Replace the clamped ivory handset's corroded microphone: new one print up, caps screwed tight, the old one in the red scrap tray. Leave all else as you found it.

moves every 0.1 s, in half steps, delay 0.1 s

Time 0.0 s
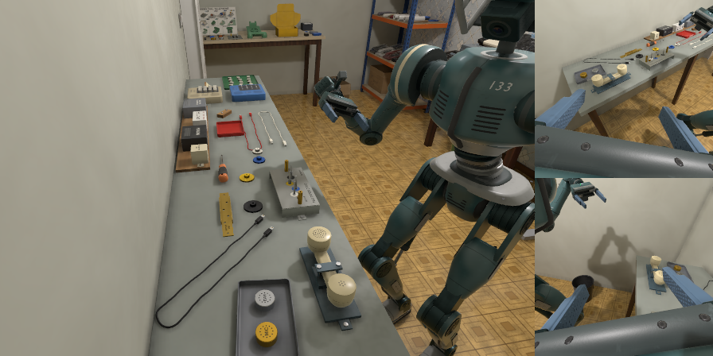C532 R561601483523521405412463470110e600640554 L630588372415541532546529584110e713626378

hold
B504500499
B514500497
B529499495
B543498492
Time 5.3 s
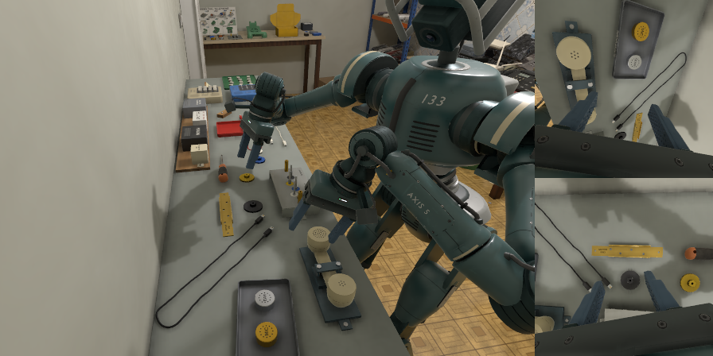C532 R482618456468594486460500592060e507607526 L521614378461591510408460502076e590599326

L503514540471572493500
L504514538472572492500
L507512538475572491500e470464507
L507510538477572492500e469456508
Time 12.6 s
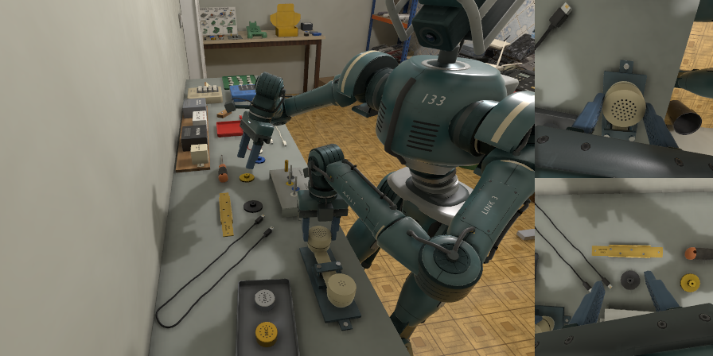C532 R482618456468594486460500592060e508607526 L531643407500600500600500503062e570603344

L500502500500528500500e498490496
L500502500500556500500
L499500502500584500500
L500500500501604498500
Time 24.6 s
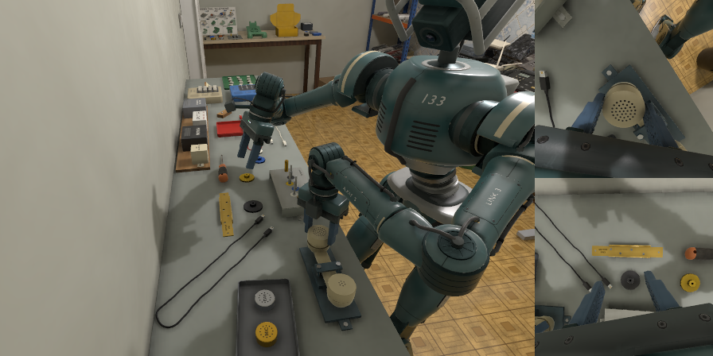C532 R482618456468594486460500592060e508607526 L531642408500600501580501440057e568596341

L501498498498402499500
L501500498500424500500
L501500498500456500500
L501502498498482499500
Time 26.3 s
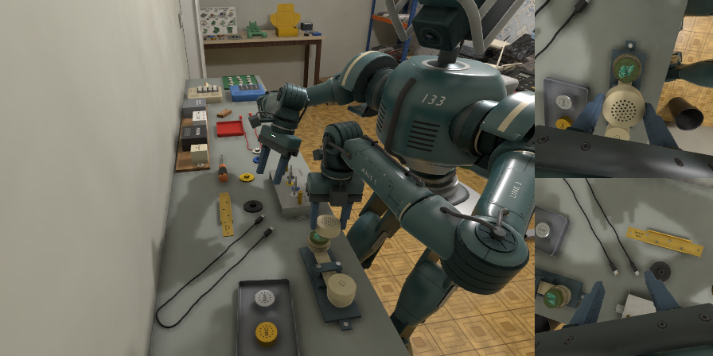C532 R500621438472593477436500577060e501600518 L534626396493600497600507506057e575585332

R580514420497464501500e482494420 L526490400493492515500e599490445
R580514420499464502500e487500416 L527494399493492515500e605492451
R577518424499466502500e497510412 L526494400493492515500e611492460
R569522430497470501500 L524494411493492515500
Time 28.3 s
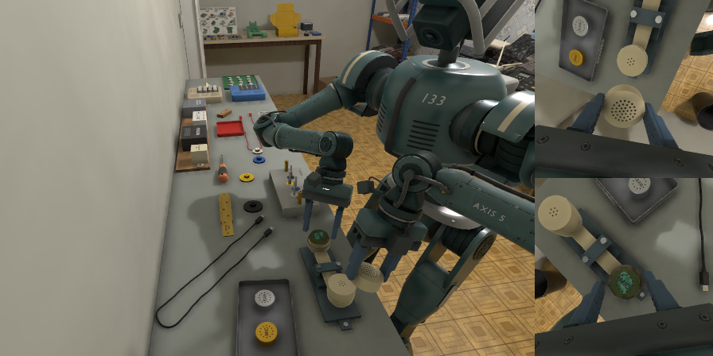C532 R529640405484592465409500541060e501607487 L544623358473596488595528515057e615580316

R500506500
hold
hold
hold
R500500500500500500460
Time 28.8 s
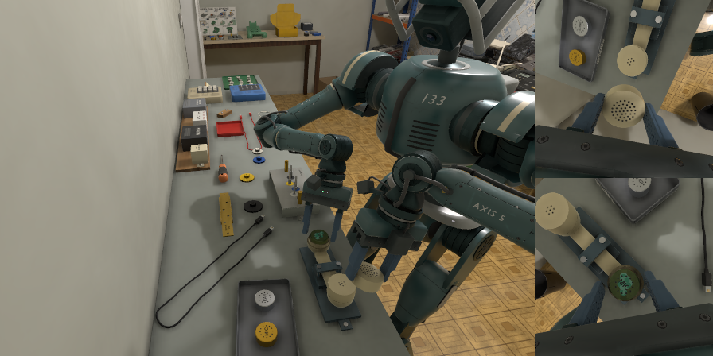C532 R529641405484592465409500541060e501608488 L544623358473596488595528515057e615580316

R500500500500500500460
R500500500500500500460
R500500500500500500460
R500500500500500500490
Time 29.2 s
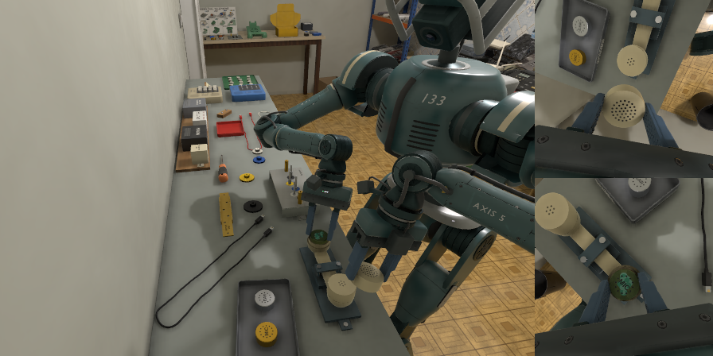C532 R529641405484592464409500541041e501608488 L544623358473596488595528515057e615580316

R500500500500500500490
R500500500500500500490
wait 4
R500494500
R500488500
R500478500
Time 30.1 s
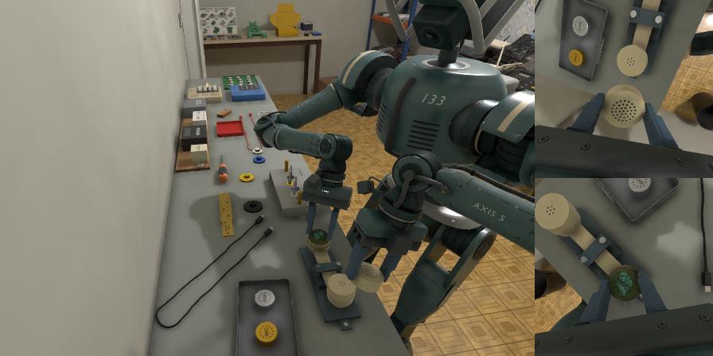C532 R529641405484592464409500541041e501608488 L544623358473596488595528515057e615580316

R497468501
R492454502500504500500
R483444508500508500500
R468436517500512500500
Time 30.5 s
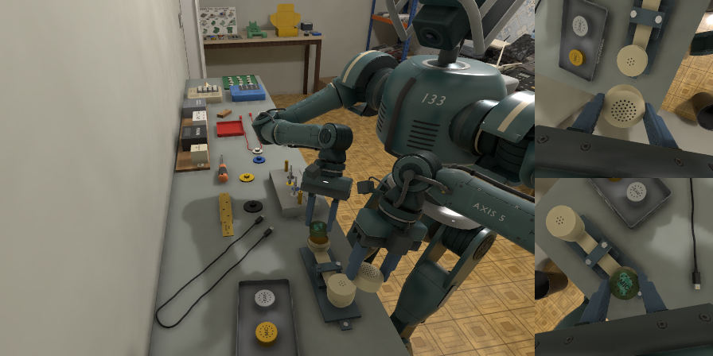C532 R528635405484592465409500541041e500605486 L544623358473596488595528515057e615580316

R451434528500518500500
R435446539500522500500
R423460550500526500500
R413478561500526500500
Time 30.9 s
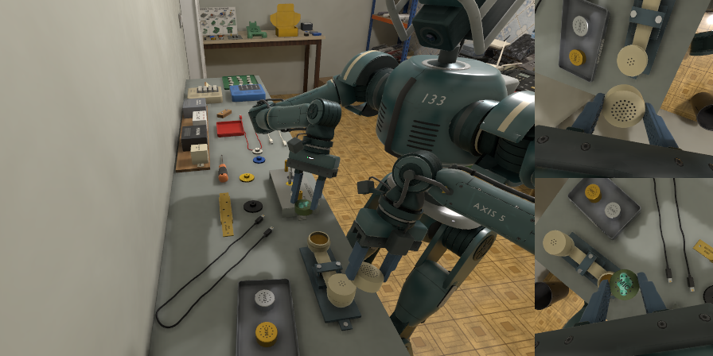C532 R517621412479592467416500554041e497598491 L544623358473596488595528515057e615580316

R412492570502526501500
R414500575501526503500
R418500580499528502500
R423500586500528500500
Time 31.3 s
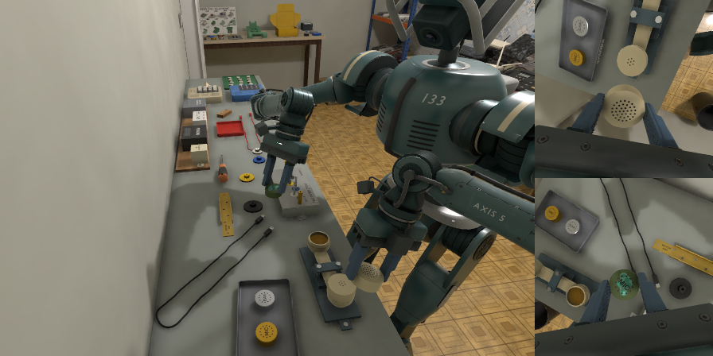C532 R499619427473592471427500569041e497595508 L544623358473596488595528515057e615580316

R429500592502526501500
R433500597502526501500
R440500601500526500500
R447500604500528500500
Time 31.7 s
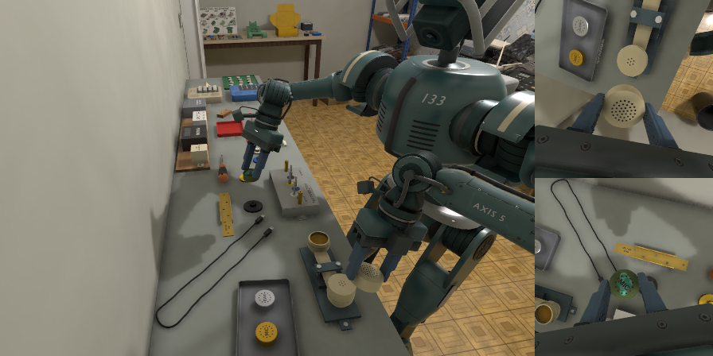C532 R485619446468592477442500581041e502593528 L544623358473596488595528515057e615580316

R453502607502528501500
R459502609502526501500
R467500612500526500500
R475500613500526500500
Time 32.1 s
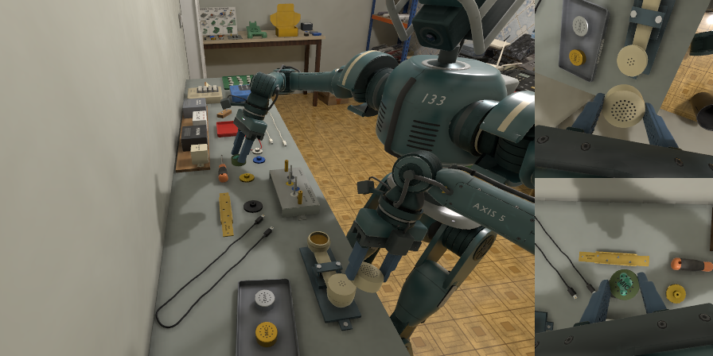C532 R475619469464592484459499591041e513586546 L544623358473596488595528515057e615580316

R482500614502526501500
R487500613502526501500
R493500614500528500500
R502500615500528500500e591432547
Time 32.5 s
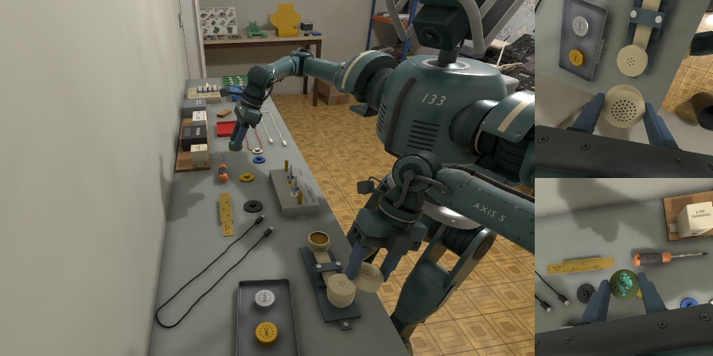C532 R472619492461592491476499597041e529575561 L544623358473596488595528515057e615580316

R509500615500526500500e592436535
R515500614500526500500
R519500614500526500500
R520500613500526500500
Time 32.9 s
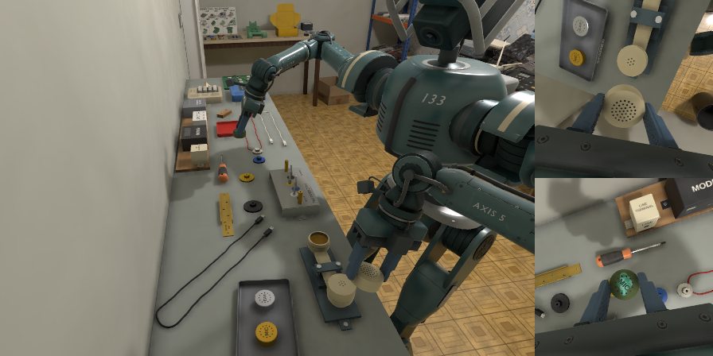C532 R474619516460591499496500600041e548561568 L544623358473596488595528515057e615580316

R513500613500526500500
R501500613502526501500
R488500611502526501500
R476500611501526498500e512500500
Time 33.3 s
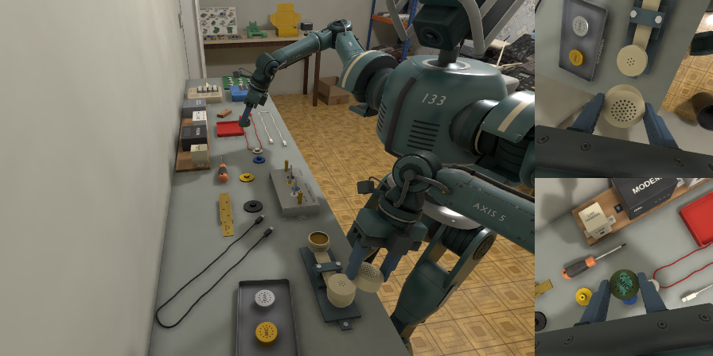C532 R476619540459591506514500599041e563552569 L544623358473596488595528515057e615580316

R468500610501526498500e496510502
R463502609502526501500
R460500610502528501500
R461504608502528501500
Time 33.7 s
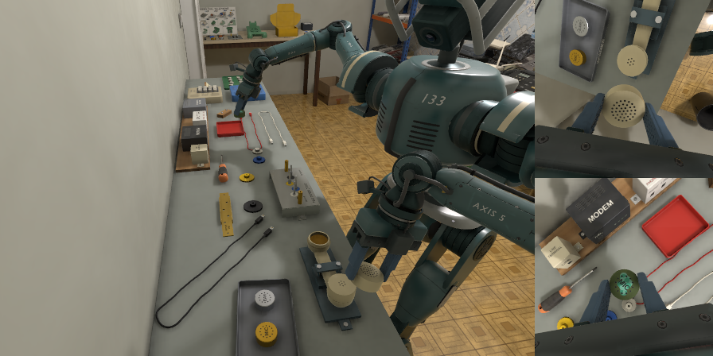C532 R469619563462591514533500595041e563553569 L544623358473596488595528515057e615580316

R462512604502526501500
R465528599502526501500
R467542593502526501500
R468560584502526501500
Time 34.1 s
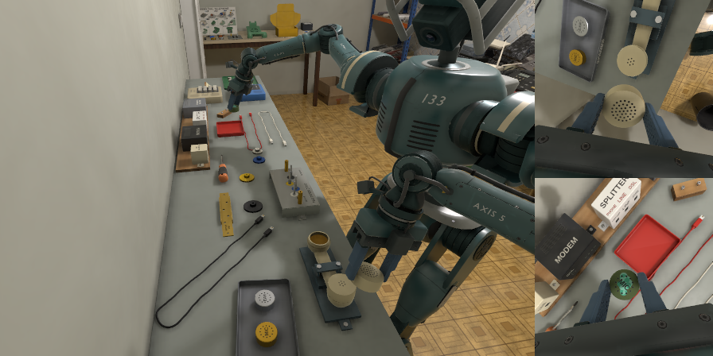C532 R462623584465591521550500586041e556556569 L544623358473596488595528515057e615580316

R471574579502526501500
R475578569502524501500
R478574560502522501500
R486566541502516501500
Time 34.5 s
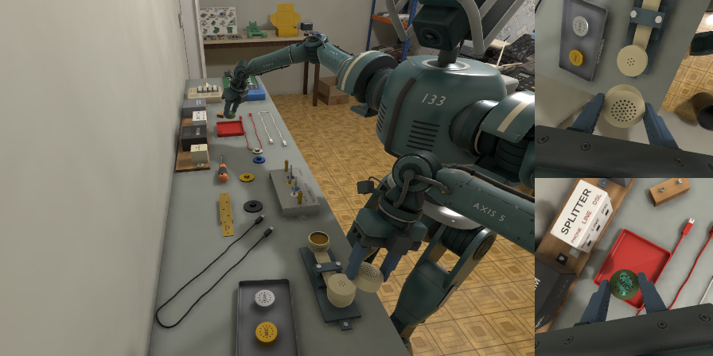C532 R456637600469591527565500576041e544564568 L544623358473596488595528515057e615580316

R491556525500508500500
R495538511500504500500
R498522503
R499510497
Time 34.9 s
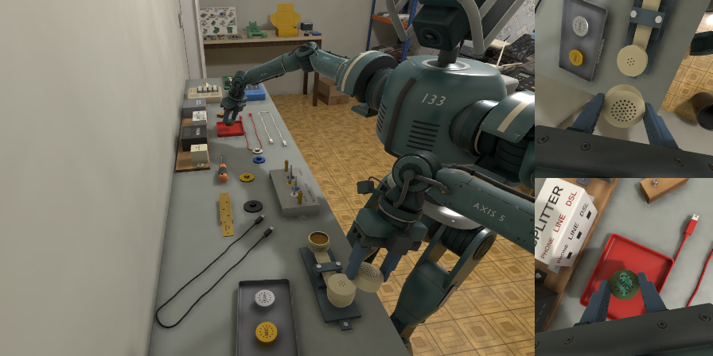C532 R454647605470591529570500572041e537571565 L544623358473596488595528515057e615580316

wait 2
R500500500
hold
R500504500
R500506500
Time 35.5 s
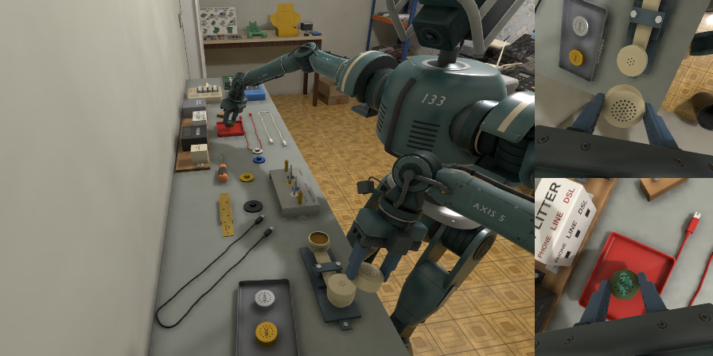C532 R454648605470591529570500572041e537571565 L544623358473596488595528515057e615580316

R500510500
R500510500
R500510500
R500510500
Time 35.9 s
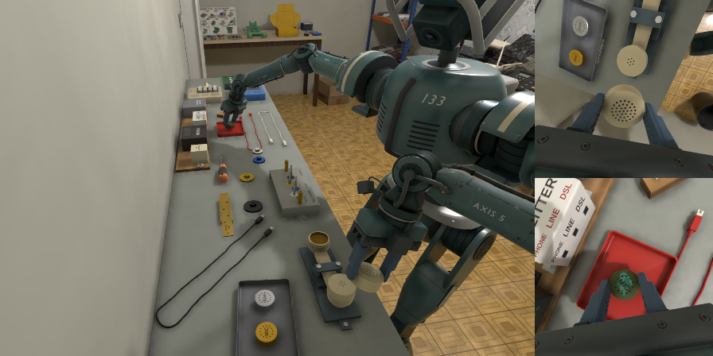C532 R454650605470591529570500572041e536572565 L544623358473596488595528515057e615580316

R502510501
R502510501
R500510500
R500510500
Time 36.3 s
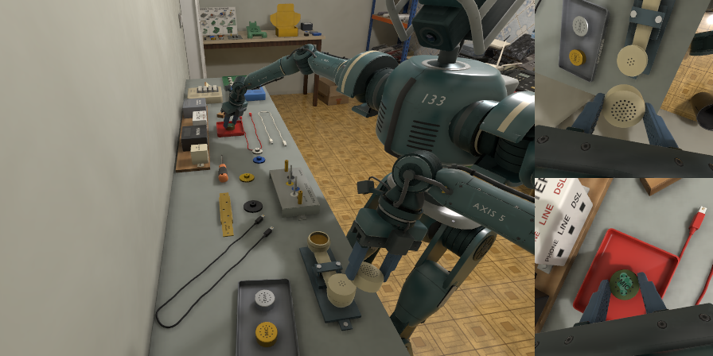C532 R455652605470591529570500572041e535572564 L544623358473596488595528515057e615580316

R500510500
R500510500
R500514500
R500500500
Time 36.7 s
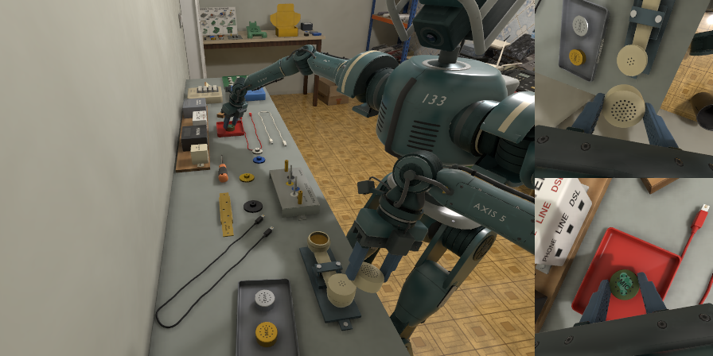C532 R454653605470591529570501572041e535573564 L544623358473596488595528515057e615580316

hold
hold
hold
hold
hold
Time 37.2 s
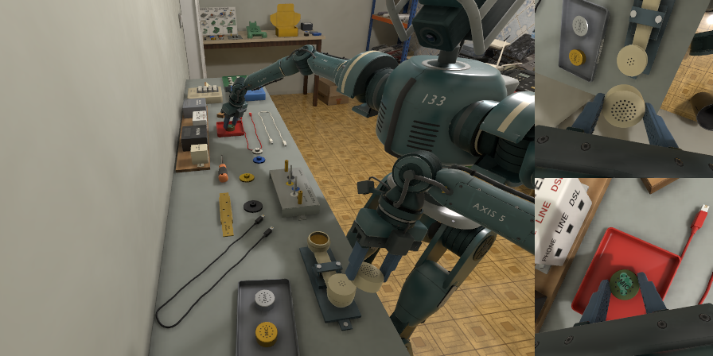C532 R454653605470591529570500572041e535573564 L544623358473596488595528515057e615580316

R502500501500500500517
hold
hold
hold
hold
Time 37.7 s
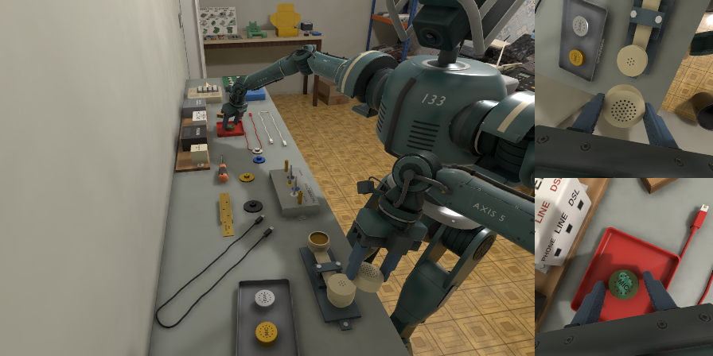C532 R455653605470591529570500572058e535573564 L544623358473596488595528515057e615580316

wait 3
R500494500
R499484497
R501466491500498500500
R502450482500494500500
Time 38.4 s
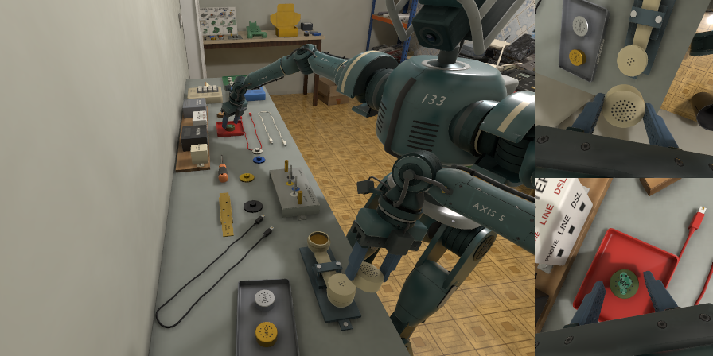C532 R455651604470591529569500572058e535572564 L544623358473596488595528515057e615580316

R505436466500490500500
R507428448500486500500
R510422433500482500500
R512422422498478499500
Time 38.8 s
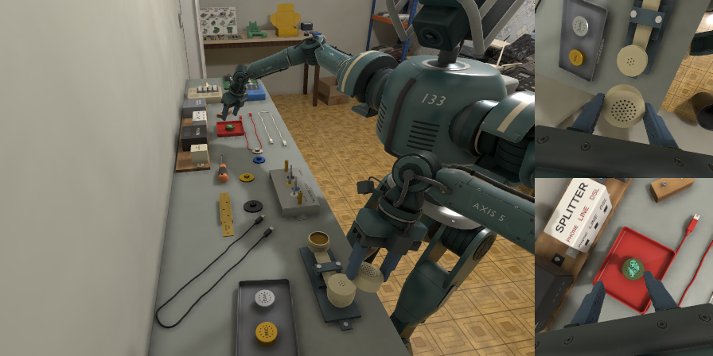C532 R456638596468591527563500577058e542565567 L544623358474596488595528515057e615580316

R512428415498478499500
R512440410498478499500
R515458403498478499500e528482504
R516474397498476499500e524490503
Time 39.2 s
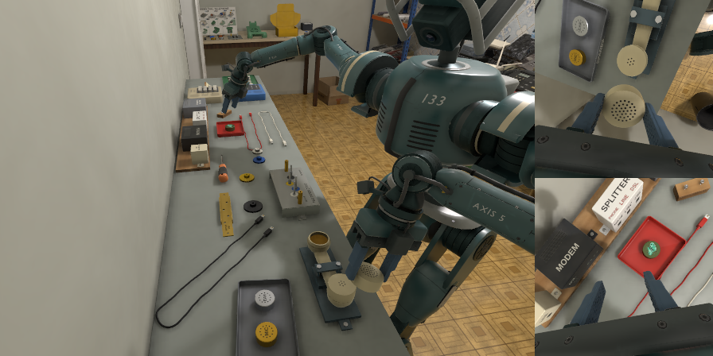C532 R459623579465591521550499586058e551557568 L544623358474596488595528515057e615580316

R516488389500476500500
R518498386500478500500
R520502384498478499500
R518502386498478499500
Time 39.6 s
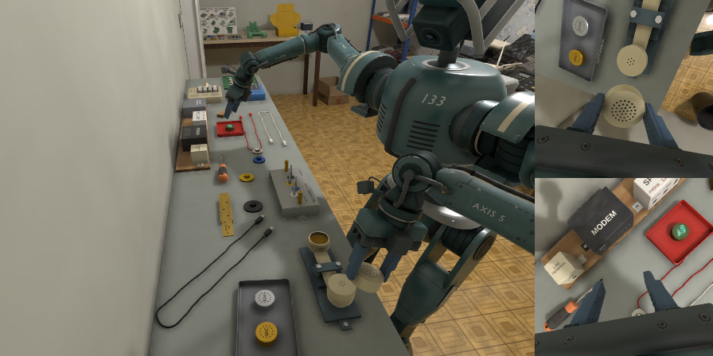C532 R462621556461591516536499593058e554555569 L544623358474596488595528515057e615580316

R516500387498478499500
R514500385498478499500
R507502386498478499500
R501502387500478500500
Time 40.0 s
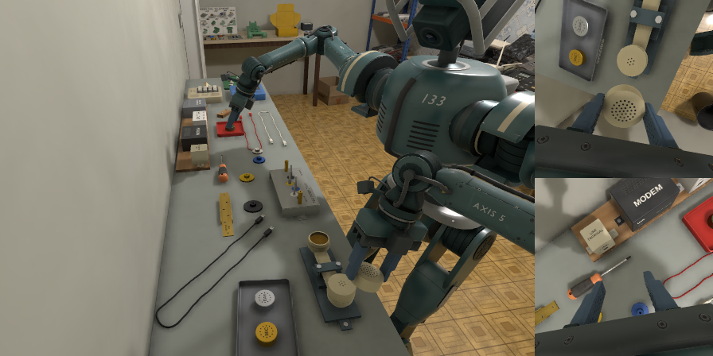C532 R466621532460591509520499598058e550557568 L544623358473596488595528515057e615580316

R492500386500478500500
R489500384498476499500
R489500384498476499500
R491500385500478500500
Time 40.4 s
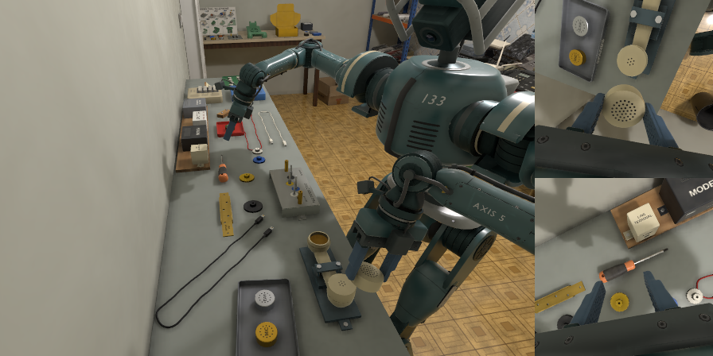C532 R464621508460592502504499600058e537567565 L544623358473596488595528515057e615580316

R498498385500478500500
R503498383500478500500e426564438
R511500383500478500500e433550438
R517500385500478500500e437544431
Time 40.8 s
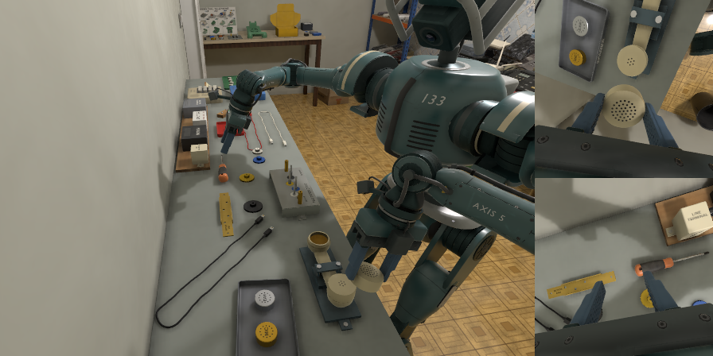C532 R464621484460592496488499599058e521583554 L544623358473596488595528515057e615580316

R525500387500478500500
R528500390500478500500
R536500392498478499500
R542500394498478499500
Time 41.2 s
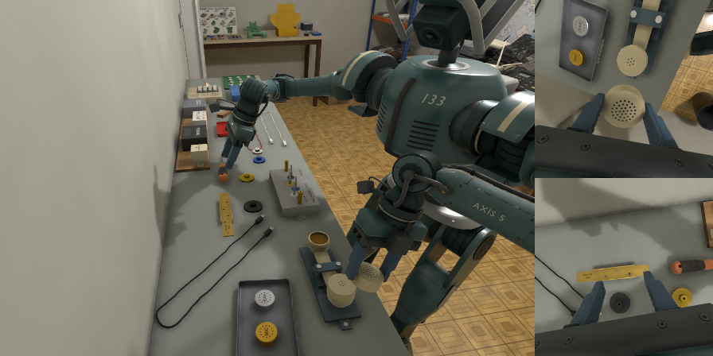C532 R469621461461592490473499596058e508591538 L544623358473596488595528515057e615580316

R546500394500478500500
R548500395500478500500
R548500395500478500500
R545500396498478499500
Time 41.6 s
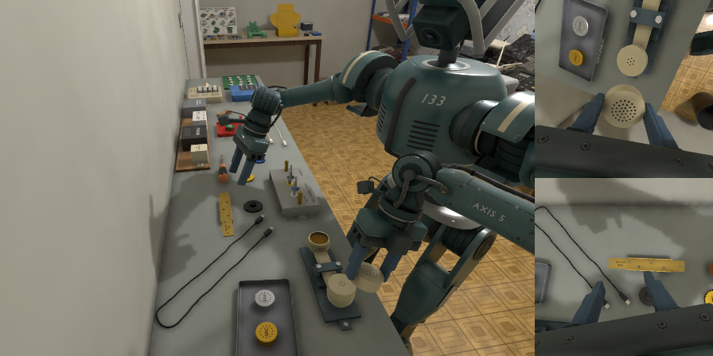C532 R479621439464592484458499591058e500597520 L544623358474596488595528515057e615580316

R537500393498476499500
R531500392500476500500
R526500389500478500500
R523500386499478502500
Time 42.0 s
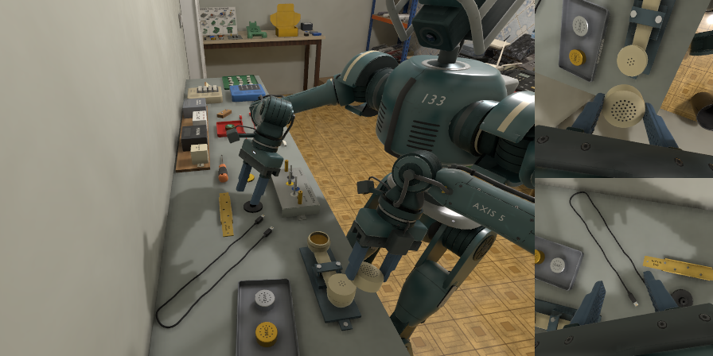C532 R486621417467592479443499582058e497598500 L544623358474596488595528515057e615580316

R521500385497478501500
R522500388498478499500
R520498387500478500500
R520500387499478502500
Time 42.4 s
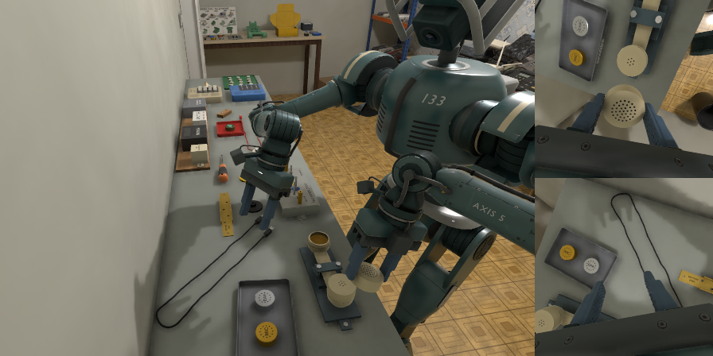C532 R491621393472592473431500573058e497596480 L544623358474596488595528515057e615580316

R521510390499478502500
R519522396498478499500
R517540404498476499500
R515556410500476500500
